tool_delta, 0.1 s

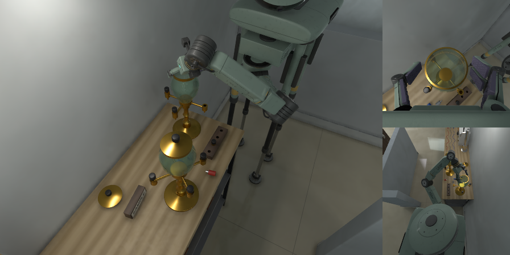R -35 577 777, -24 74 63, 93 -1 37, 105. Base. Camera 922, -1 76 65, 100 1 0

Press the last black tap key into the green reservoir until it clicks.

R508502487501500499500 B500500500
